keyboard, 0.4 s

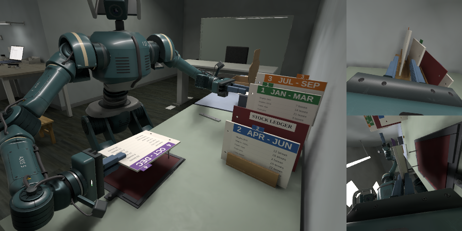R -138 310 429, 53 10 84, -5 99 -9, 5. L 287 200 736, 73 0 -69, -69 1 -73, 31. Base. Camera 410, 1 39 92, 100 -1 0

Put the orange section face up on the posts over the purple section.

R> a2 f10 w3 x5 L> d1
